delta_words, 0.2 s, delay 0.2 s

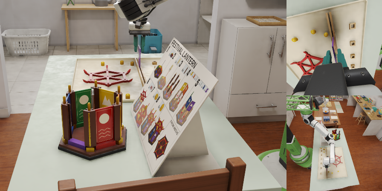R -9 455 1627, 0 100 1, 99 0 12, 22. Base. Camera 557, 1 39 92, 100 -2 0

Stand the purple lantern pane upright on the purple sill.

R right 0 close 22 B500500500
